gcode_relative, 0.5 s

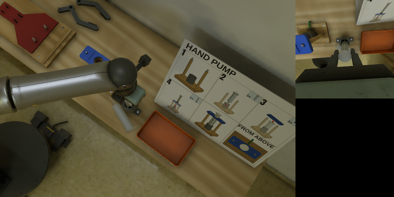R 539 -452 149, 0 0 -100, 1 -100 0, 34. Camera 399 -632 1027, 19 14 -97, 59 -81 0

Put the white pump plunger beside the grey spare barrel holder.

G91 G1 X-0.2 Y0.2 Z-11.7 A0.0 B0.0 C0.0 S24.5
